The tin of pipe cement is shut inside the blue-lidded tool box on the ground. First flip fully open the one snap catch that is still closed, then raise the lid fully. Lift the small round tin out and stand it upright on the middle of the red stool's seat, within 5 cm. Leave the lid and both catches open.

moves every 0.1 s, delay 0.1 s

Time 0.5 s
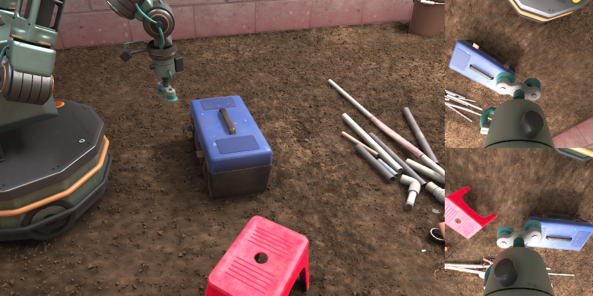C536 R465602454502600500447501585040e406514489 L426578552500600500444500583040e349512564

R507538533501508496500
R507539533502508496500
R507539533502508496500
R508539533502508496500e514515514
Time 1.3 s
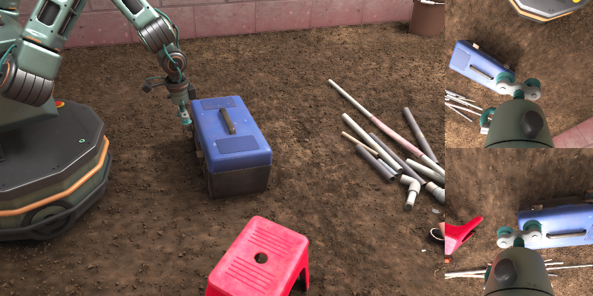C536 R472637483512599503468501595040e418526499 L426578552500600500444500583040e349512564

R508539533502508496500e517521512
R507539533501508496500e518521510
R507539533501508496500e516524513
R508538533502508496500
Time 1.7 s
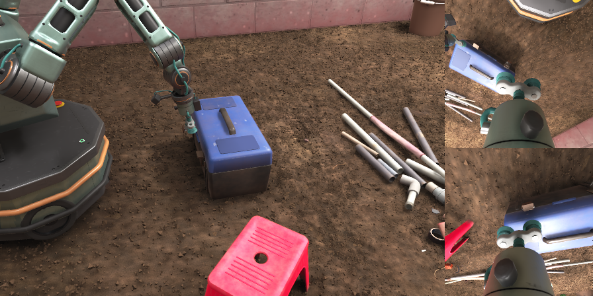C536 R476654497518598502480501598040e426536504 L426578552500600500444500583040e349512564

R507534529502507497500e511527516
R505527522501505497500e512519506
R503516514501503498500e509510500
Re504504499
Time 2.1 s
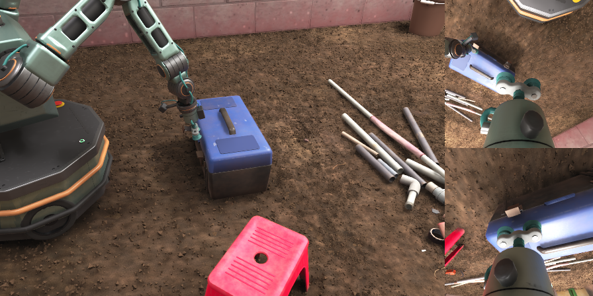C536 R478666507522598503488500599040e431545507 L426578552500600500444500583040e349512564

hold
hold
R500502500
R499511500
